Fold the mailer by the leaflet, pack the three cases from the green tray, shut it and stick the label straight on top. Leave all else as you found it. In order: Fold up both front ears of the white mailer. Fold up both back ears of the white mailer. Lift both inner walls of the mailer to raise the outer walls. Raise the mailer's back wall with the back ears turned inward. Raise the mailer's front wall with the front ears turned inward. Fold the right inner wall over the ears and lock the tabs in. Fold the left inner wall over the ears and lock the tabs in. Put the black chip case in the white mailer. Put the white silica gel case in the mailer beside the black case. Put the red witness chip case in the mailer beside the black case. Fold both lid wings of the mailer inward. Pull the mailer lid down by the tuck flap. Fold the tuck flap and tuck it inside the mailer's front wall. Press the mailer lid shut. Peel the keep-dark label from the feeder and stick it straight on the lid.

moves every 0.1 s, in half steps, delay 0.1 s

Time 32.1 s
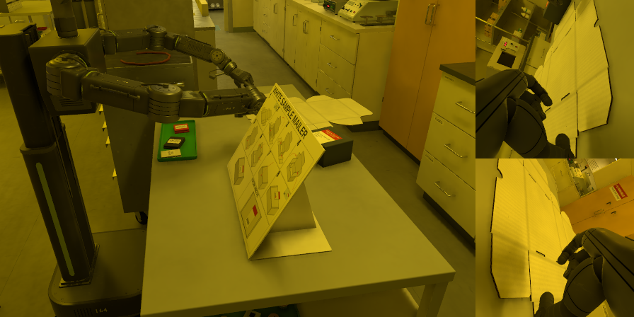C529 R534645566541591511530476592025t513513591i513565591m505537562r492534556l483533550e448596501 L510645651542591504439525575025t513486591i513435591m505463562r492466555l482468550e409590683

R502550493 L503548489
R502552493 L502550490
R500538494 L500536494
R497522497 L499522499
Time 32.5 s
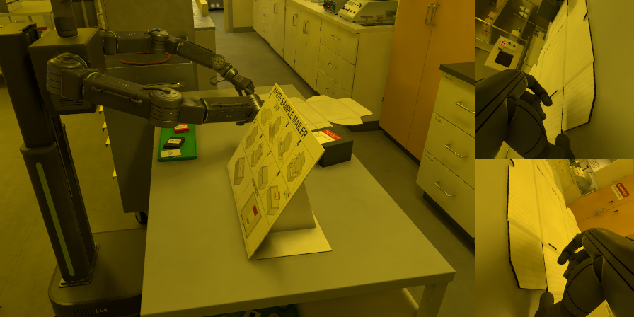C529 R535652565540591511530476592025t513513591i513565591m505537562r492534556l483533550e448601503 L511652649542591504439525575025t513486591i513435591m505463562r492466555l482468550e411593681

R494514500 L497516497
R496510498
L499504499
Rt501499500
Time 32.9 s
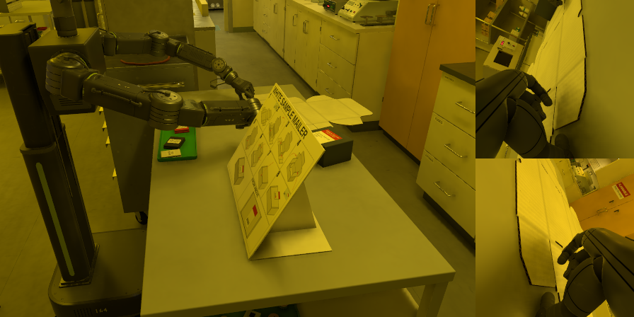C529 R534655565541591511529476592024t512514590i513565591m505537562r492534556l483533550e448603504 L511654649542591504439525575024t512486590i513435591m505463562r492466555l482468550e411595680

Lt502501500
L499502499
Rt502498501
R499502501t503498501 L499502496
R495504510 L502502487t502501501
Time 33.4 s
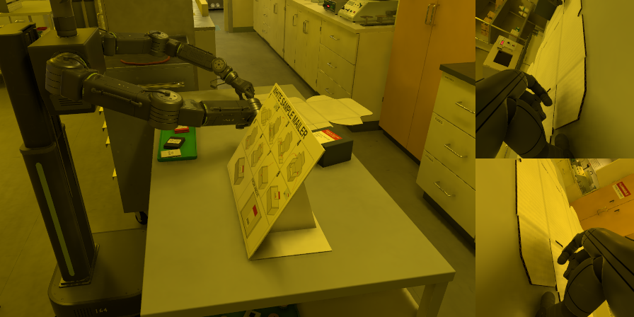C529 R534655565541591510530476592024t512514590i513565591m505537562r492534556l483533550e448603505 L511655649542591505439524575024t512486590i513435591m505463562r492466555l482468550e411596680

R491504520 L503504477
R491504522 L505504476
R494504517 L502504482t503501501
R495504510 L500502489
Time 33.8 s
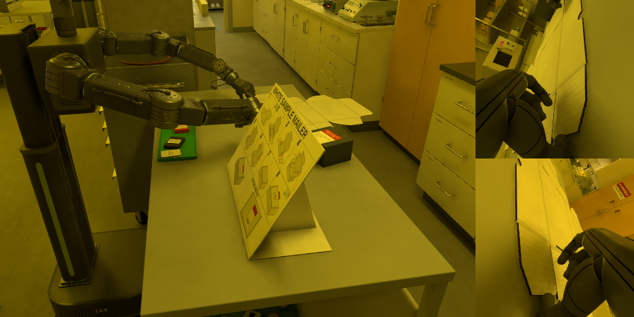C529 R534654568541591510530476593026t512513590i513565591m505537562r492534556l483533550e448603505 L512654647542591505439524575025t512487590i513435591m505463562r492466555l482468550e412595679

R496502507 L500500492
R496494507t504501500 L500492492
R491486505t505501500 L496484493t505499500
R466484505t505502500 L475484491
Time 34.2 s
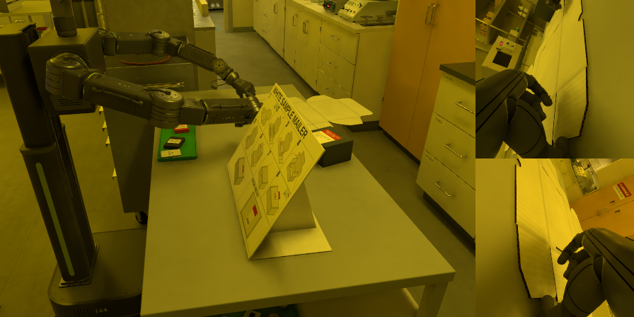C529 R534654568541591510530476593028t512511592i513565591m505537562r492534556l483533550e448602505 L512654646541591505439524575028t512489592i513435591m505463562r492466555l482468550e413594679

R435486498t505503499e492462436 L448488489499502499500
R411490496t505504498 L428492488499504499500t504496498
R401496494t505505498 L421494486500506500500e464468534
R400498496 L423496488499506501500t504495497e465464530
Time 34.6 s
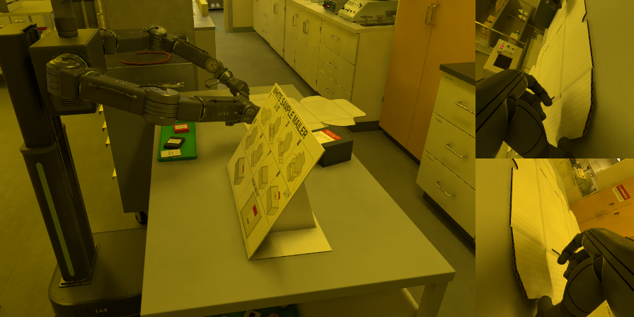C529 R524652567542590510529476593028t513510592i513565591m505537562r492534556l483533550e447596496 L504652645542590504440525576028t513490592i513435591m505463562r492466555l482468550e408590684

R400502496t505506497 L424498489499506501500
R398502497503498503500 L424500489499506501500t504494497
R398500497t505506497 L423498488499506501500
R400498499t505505497 L423498485499506501500t504494496
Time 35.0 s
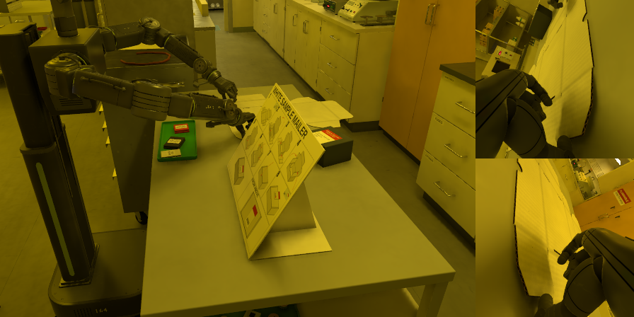C529 R507653565541591510529476593027t513512591i513565591m505537562r492534556l483533550e443589485 L491652645543590503443524578027t513489591i513435591m505463562r492466555l482468550e401584689

R402498499t505505496 L423498485499506501500
R405496499 L423500485499506501500
R404496500t506506496 L423500485499506501500
R404496500 L424498484499506501500e474460508
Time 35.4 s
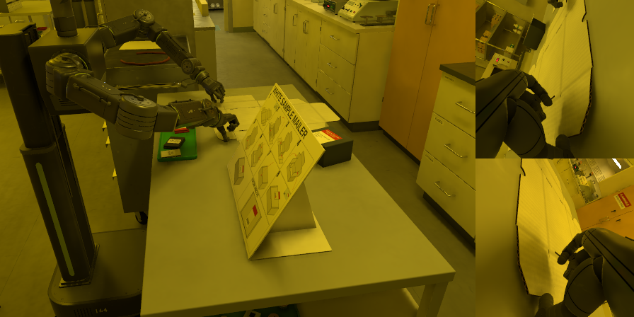C529 R491653563541591511529476593026t513512591i513565591m505537562r492534556l483533550e436596475 L477652644543590501446524581025t513487591i513435591m505463562r492466555l482468550e395577693

R408498502 L428498485499506501500t506495496e463484516
R435498504 L449498487
Rt505505495
L492500491
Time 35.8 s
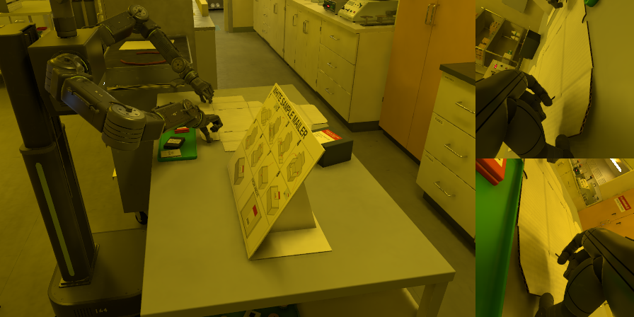C529 R478652562541591511529476593026t513513591i513565591m505537562r492534556l483533550e429599468 L467652643543590500449524582025t512487591i513435591m505463562r492466555l482468550e389573695

hold
Rt505505495 Lt506495495
hold
R494498511501500499500
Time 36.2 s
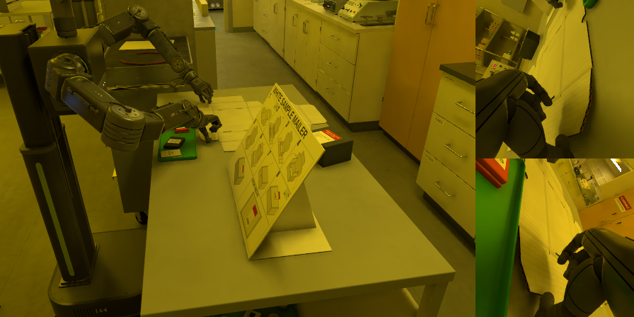C529 R478653562541591511529476593025t513513590i513565591m505537562r492534556l483533550e428599468 L466652643542591500449524583025t513487591i513435591m505463562r492466555l482468550e388573695

hold
hold
R494498511501500501500
hold
hold
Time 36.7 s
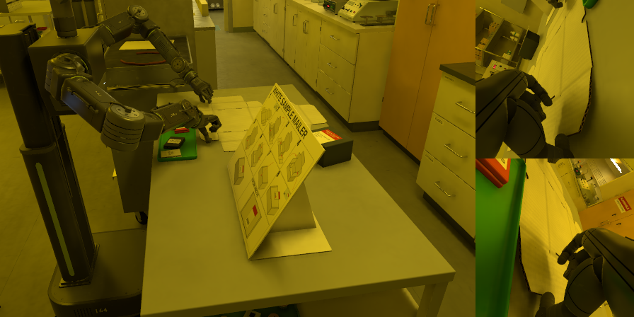C529 R477653562541591511528476593025t513514590i513565591m505537562r492534556l483533550e428599467 L466652643542591500449524583025t513486590i513435591m505463562r492466555l482468550e388573695

hold
L497500489496504504500
L497500489493510510500
L496500490490514512500t506496496
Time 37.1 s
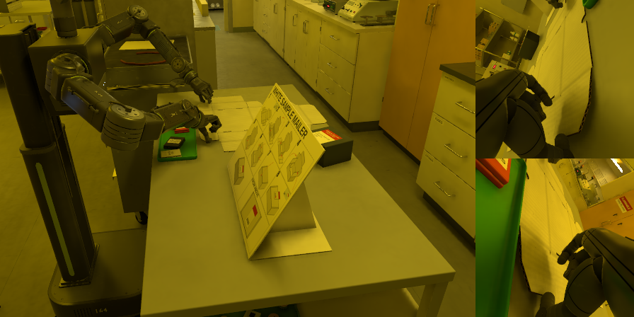C529 R477653562541591511528477593025t512514590i513565591m505537562r492534556l483533550e429599468 L466652643542591499450524583025t512486590i513435591m505463562r492466555l482468550e387574696

Rt506504496 L497500491490514512500
L497498491491510508500
L497498489
Lt505496497
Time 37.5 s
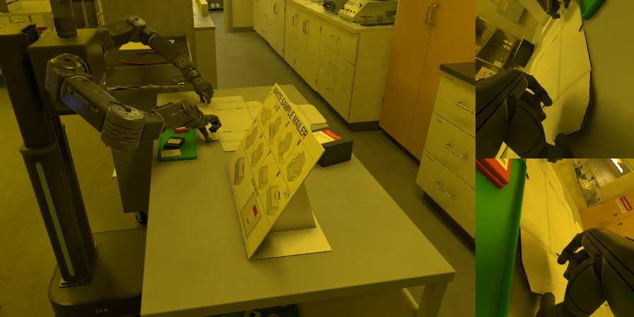C529 R477653562541591511528477593025t512514590i513565591m505537562r492534556l483533550e428599467 L466652642534593491455524586024t513486590i513435591m505463562r492466555l482468550e383584698

R495496510 L497500489
hold
hold
hold
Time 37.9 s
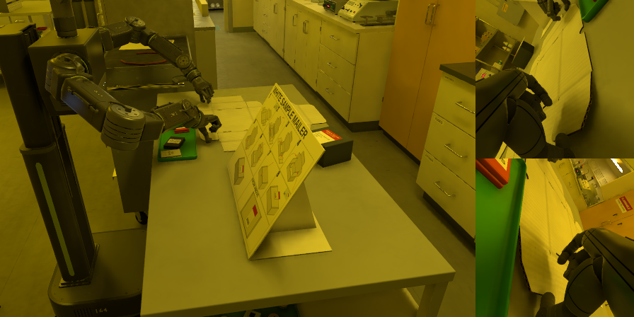C529 R477653562540591511528477593025t512514590i513565591m505537562r492534556l483533550e429599467 L466652642534594490456525586025t513486590i513435591m505463562r492466555l482468550e383584698

Re504506507 Le500518500
Le494532500
Le490538501
Rt506504497 Le492538500
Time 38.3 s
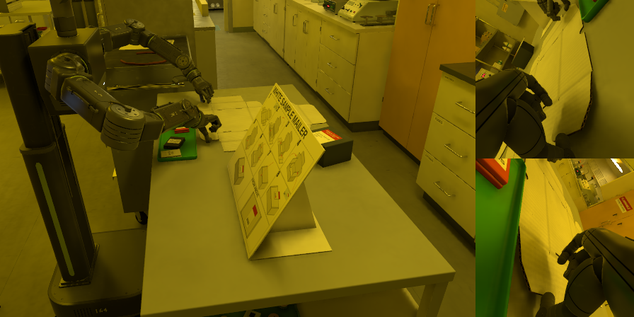C529 R477653562541591511528477593025t512514590i513565591m505537562r492534556l483533550e428599467 L466652642534594490456525586025t513486590i513435591m505463562r492466555l482468550e382587698

Le492532500
hold
hold
hold
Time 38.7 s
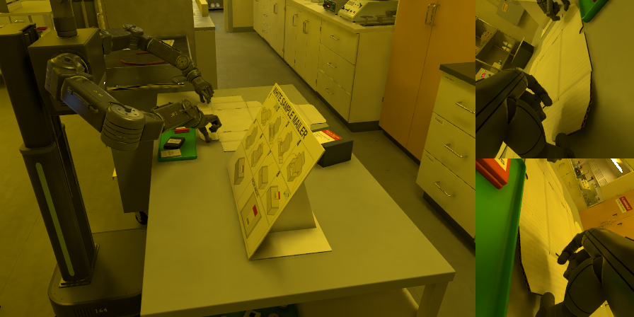C529 R477653562541591511528477593025t512514590i513565591m505537562r492534556l483533550e428599467 L466652642534594490456525586025t513486590i513435591m505463562r492466555l482468550e380592698

Lt504497497
hold
Lt504497498
R495490513 L499492487
R494476520 L498478483499496499500
R494460528t506504497 L499462476500494497500
